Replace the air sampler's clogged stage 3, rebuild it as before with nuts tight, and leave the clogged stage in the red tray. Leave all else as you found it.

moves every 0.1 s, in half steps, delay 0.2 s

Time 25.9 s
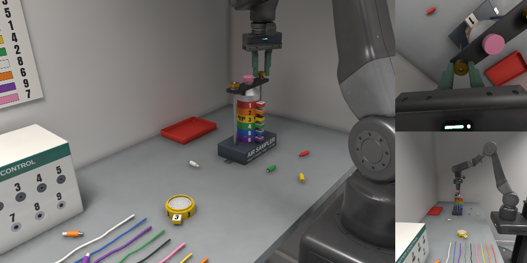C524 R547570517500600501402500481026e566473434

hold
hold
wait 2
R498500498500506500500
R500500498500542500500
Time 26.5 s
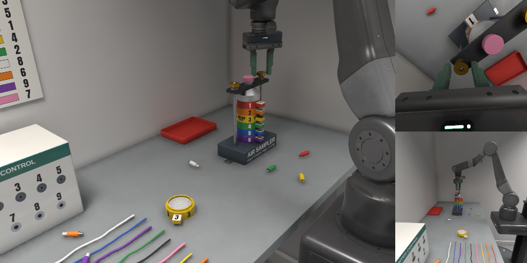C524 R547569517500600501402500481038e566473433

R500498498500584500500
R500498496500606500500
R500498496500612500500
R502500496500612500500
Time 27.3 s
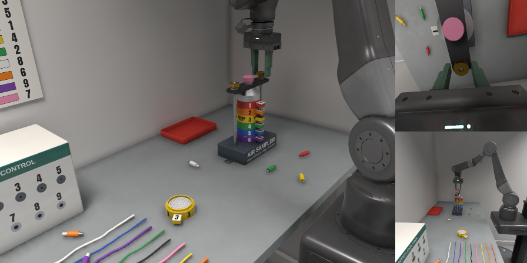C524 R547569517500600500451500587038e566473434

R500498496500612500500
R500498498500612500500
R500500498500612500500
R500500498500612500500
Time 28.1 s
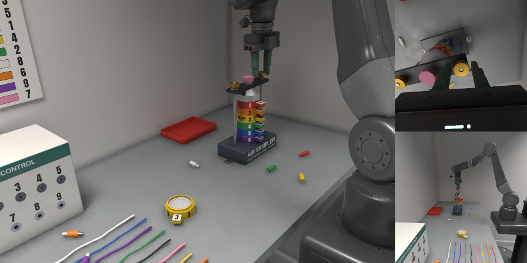C524 R547570517500600499592500540038e566474434

R500498498500610500500
R500498496500610500500
R500498496500612500500
R500498498500612500500
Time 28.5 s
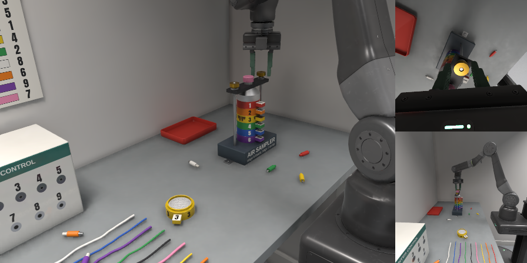C524 R547570517500600499592500460038e566474434

R500500498500612500500
R502500498500612498500
R502498496500612498500
R500498498500612500500
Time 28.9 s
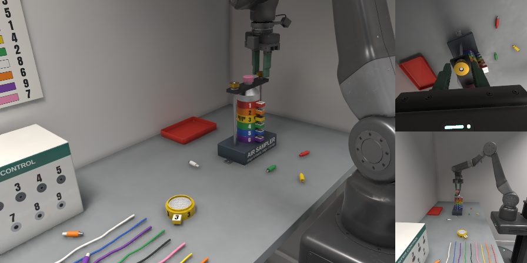C524 R547570517499600500531500405038e566474434

R500498498502612500500
R500500498502612500500
R500498496500606500500
R500498496500570500500
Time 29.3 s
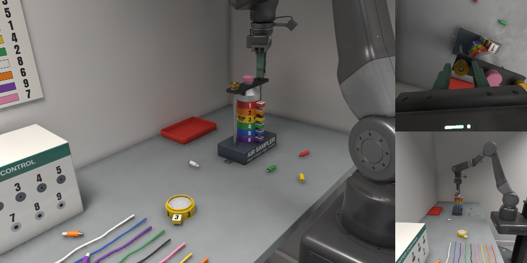C524 R547570517500600500451500413038e566473434

R500498498500528500500
hold
hold
R500498496500498500462
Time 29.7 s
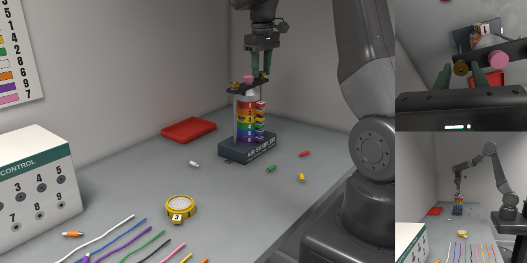C524 R547570517500600500419500441038e566473434

hold
hold
hold
hold
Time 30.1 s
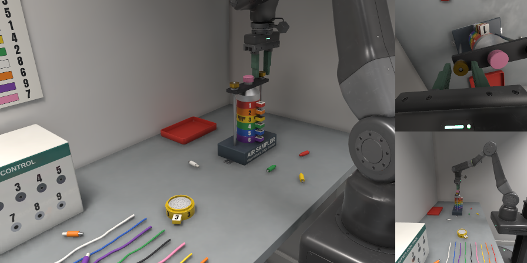C524 R547570517500600500420500440037e566473434

hold
R500498498502496500500
R500498498500458500500
R500498498500414500500
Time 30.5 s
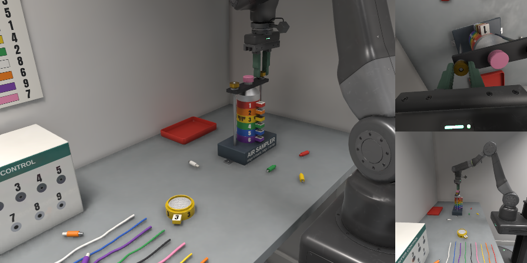C524 R547570517500600500420500440027e566473434

R500498498500394500500
R500498498500390500500
R500496498500388500500
R500496498500388500500
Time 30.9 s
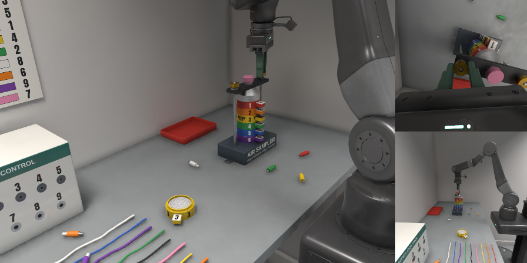C524 R547570517500600500479500402027e566474434

R500496498500388502500
R500496498500388502500
R500494498500388500500
R500494498500388500500
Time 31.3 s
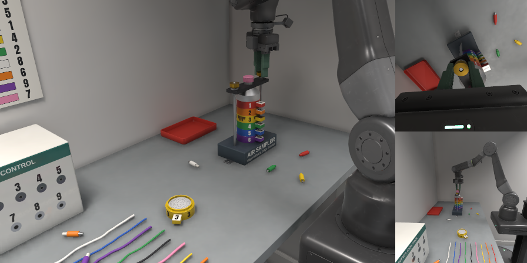C524 R547570517500600499559500419027e566474434

R500494498500388500500
R500494498500388500500
R500494498500388500500
R500494498500388500500
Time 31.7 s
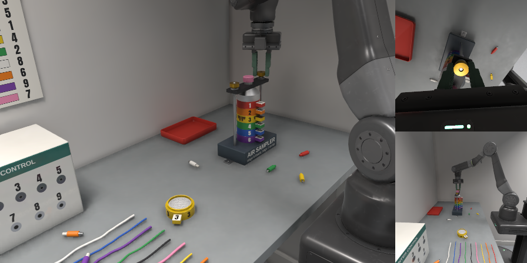C524 R547570517500600499599500489027e566474434

R500494498500388500500
R500494498500388500500
R500494498500388500500
R500494498500388502500
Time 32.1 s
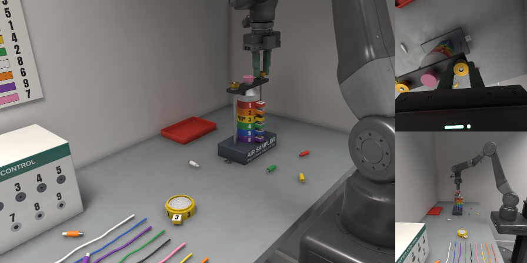C524 R547570517501600499575500566027e566474434

R500494498500388502500
R500494498502388500500
R500494498500388500500
R500494498500388500500
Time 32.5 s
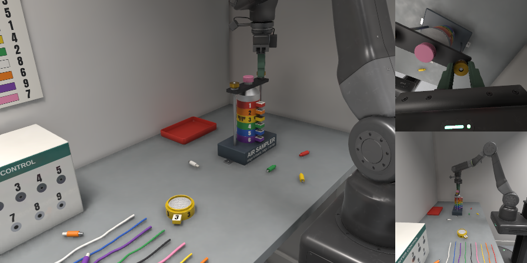C524 R547570517501600500511500599027e566474434

R500494498500388502500
R500494498500388502500
R500494498500388500500
R500494498502388500500
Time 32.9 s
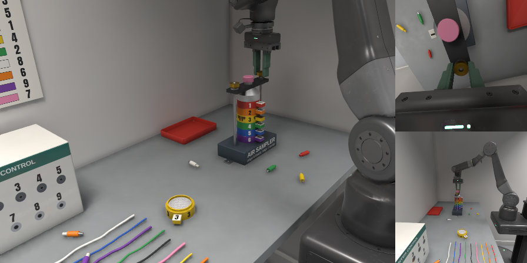C524 R547570517500600500427500568027e566473434

R500494498502388500500
R500494498500394500500
R500494498500430500500
R500494498500472500500
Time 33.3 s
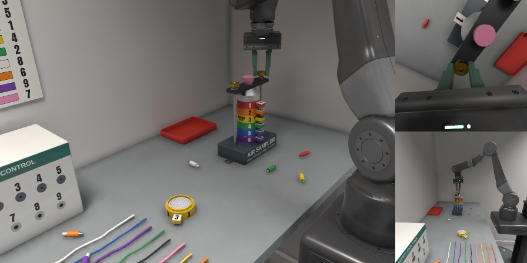C524 R547569517500600500400500493027e566473434

hold
hold
R500494498502500500511
hold
hold
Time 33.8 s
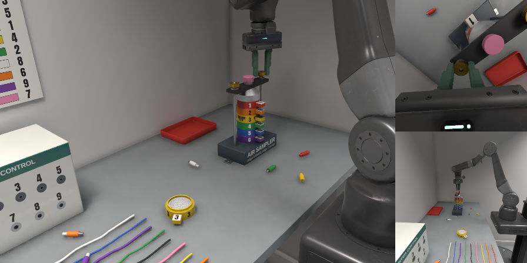C524 R547569517500600500402500480027e566473434

hold
R500500496500506500500
R500500496500538500500
R500500496500574500500
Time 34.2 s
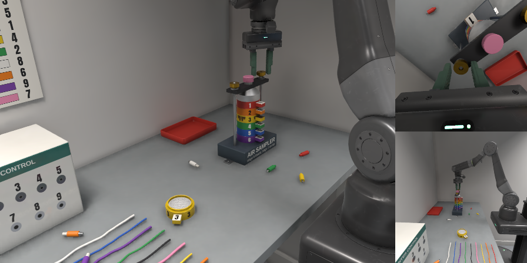C524 R547569517500600501402500481038e566473433

R500500496500592500500
R500500496500596500500
R500500496500596500500
R500498498500596500500
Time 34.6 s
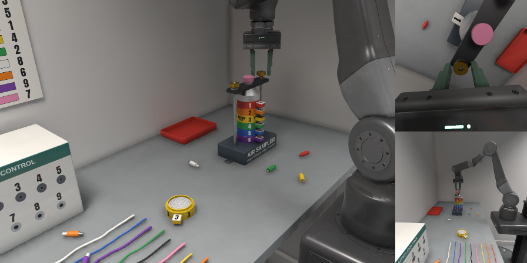C524 R547569517500600501406500534038e566473434

R500498498500596500500
R502500498500596500500
R502500496500596500500
R500498496500596500500
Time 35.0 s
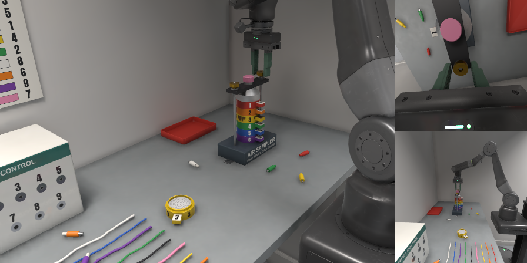C524 R547569517501600500452500588038e566473434

R500498498502598500500
R500498498502598500500
R500500496500596500500
R500500496500592500500
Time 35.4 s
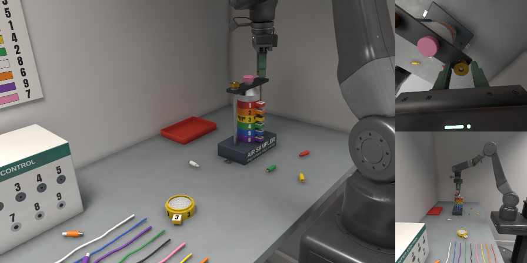C524 R547569517501600500522500598038e566473434

R500498498500560500500
R500498498500522500500
hold
R500498498500500500500
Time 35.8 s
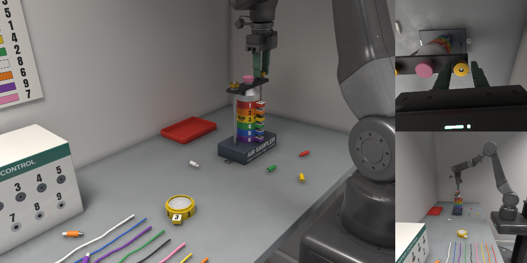C524 R547570517501600500569500573038e566474434

hold
R500498496500500500463
hold
hold
hold
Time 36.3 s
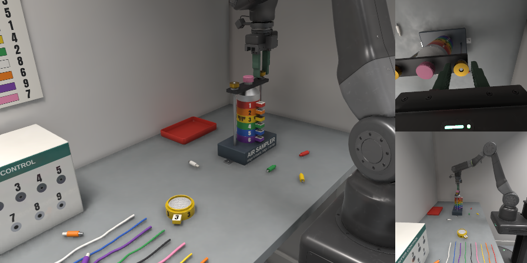C524 R547570517501600499569500572029e566474434

R500498498500496500500
R500498498500464500500
R500498498500426500500
R500498498500408500500
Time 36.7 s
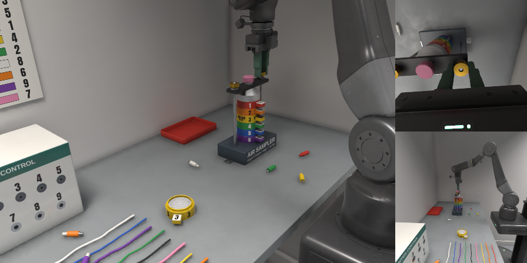C524 R547570517501600499561500579026e566474434

R500496498500404502500
R500496498500402502500
R500496498500404500500
R500494498500404500500
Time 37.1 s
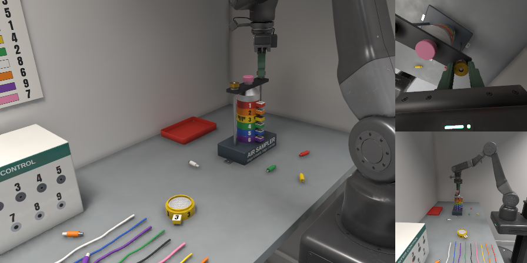C524 R547570517501600500495500600026e566474434

R500494498500404500500
R500494498500404500500
R500492498500402500500
R500492498500402500500
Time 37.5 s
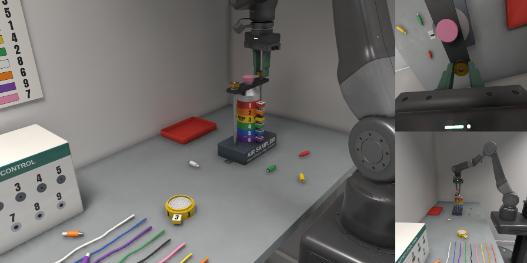C524 R547570517501600500431500572026e566473434

R500492498500404500500
R500492498500404500500
R500498496500408500500
R500500496500440500500
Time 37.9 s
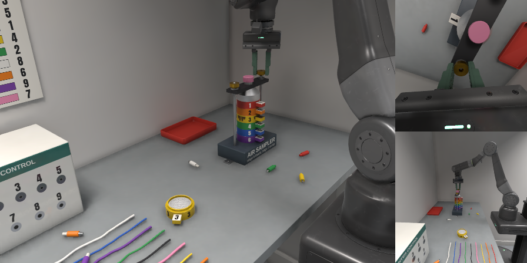C524 R547569517500600501400500508026e566473433

R500500496500476500500
hold
hold
R500482498
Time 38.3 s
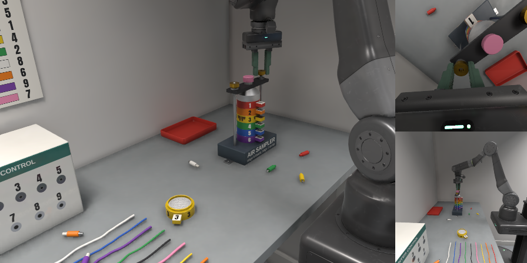C524 R547569517500600501402500480026e566473433

R502466496500504500500
R508460485500514500500
R516464470500528500500
R527476445500552500500
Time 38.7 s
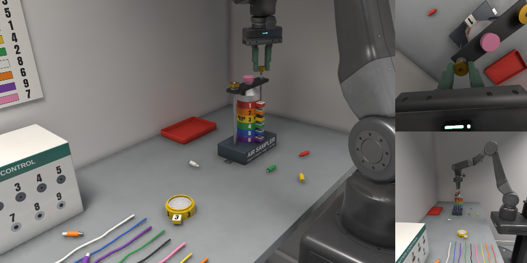C524 R548564516500600500401500485026e567472431

R539492424500574500500
R547498409500590500500
R552500404500596500500
R552502404500598500500
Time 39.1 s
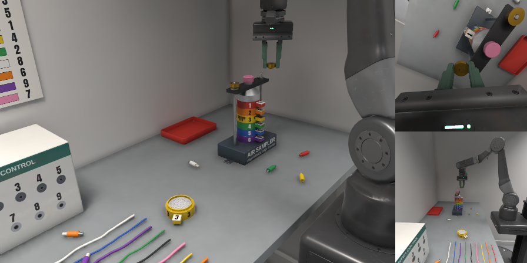C524 R555561501500600500406500535026e573466417

R549506407500600500500
R542524418498600500500
R534546434498598500500
R523576456498596500500
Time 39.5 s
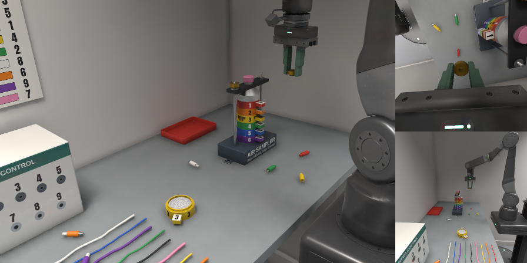C524 R566564482500600501455499589026e581462401

R513598473500594500500
R505612489500588498500
R500616496500582498500
R498618500500582500500
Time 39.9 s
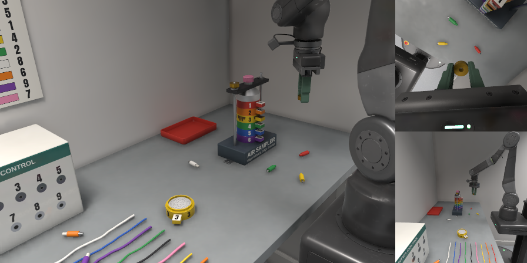C524 R569580475500600500515500599026e580463403

R500618500500582500500
R500618500500580500500
R500612498502576500500
R500596498502564500500
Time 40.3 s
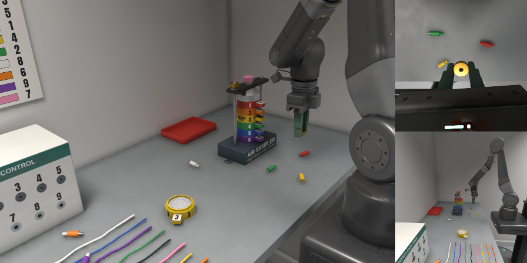C524 R569610475501600499574500568026e570471430

R500576498502548500500
R500552498500526500500
R500530498
R500512498
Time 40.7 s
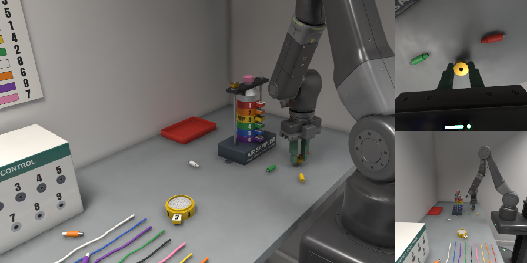C524 R569627475501600499593500537026e563481446

hold
hold
R500502498500500500518
hold
hold
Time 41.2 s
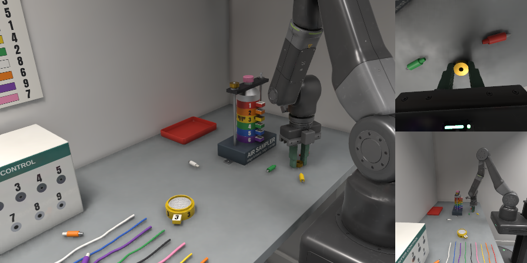C524 R569629475501600499593500537026e562482448

hold
R500486498
R500468498
R500442498502516500500
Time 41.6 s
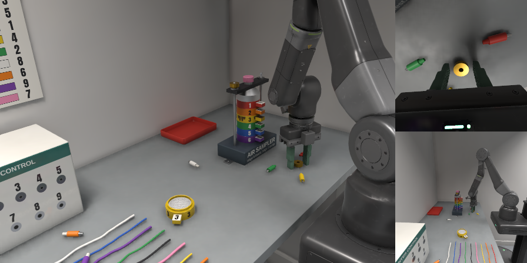C524 R569629475501600499593500537044e563482447

R500414498502542500500
R500394498500566500500
R500382498500582500500
R500376498500590500500
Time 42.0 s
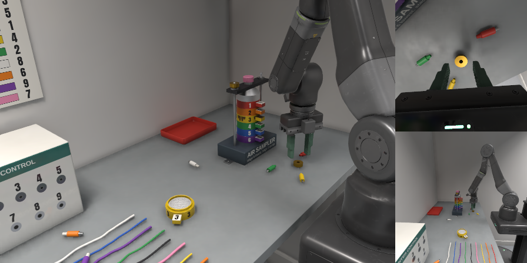C524 R569614475500600500599500517044e569471431

R498372498500592500500
R498374500498592500500
R498374500498594500500
R485382506500596500500
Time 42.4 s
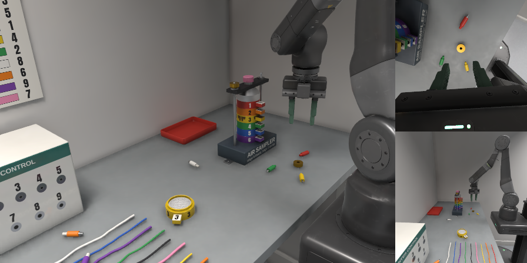C524 R569588475500600500588500452044e578463407

R460396513500600500500
R430426526500600500500
R403458537500596500500
R384482542500588500500
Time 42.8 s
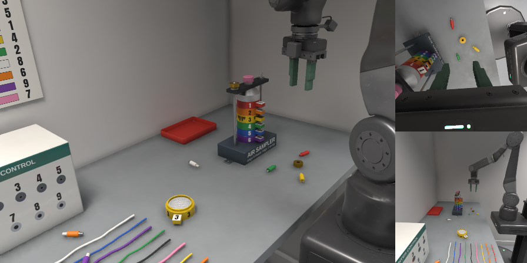C524 R564564477500600500534500406044e581462398

R378494542500582502500
R384500540500576502500
R392502539500572502500
R416516530500556500500
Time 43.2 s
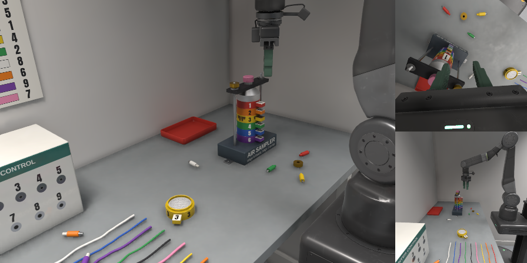C524 R540560486500600500470500404044e571464409

R447536518500536500500
R475548507502518502500
R492544501502506502500
R500530498
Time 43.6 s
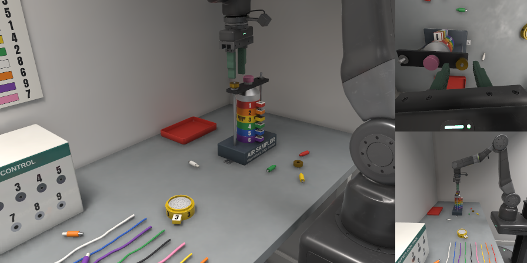C524 R524565492500600500439500421044e562468418

R502514498
hold
hold
hold
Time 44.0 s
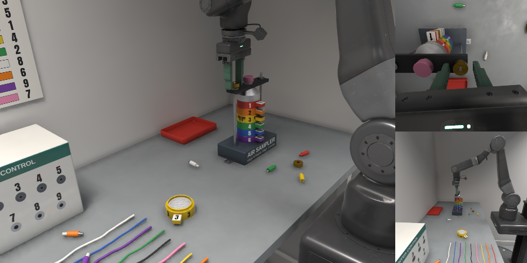C524 R523571492500600500438500422044e561469419

R502498498500500500460
R500498498500500500460
R500498498500500500460
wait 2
R500500498500500500473
hold
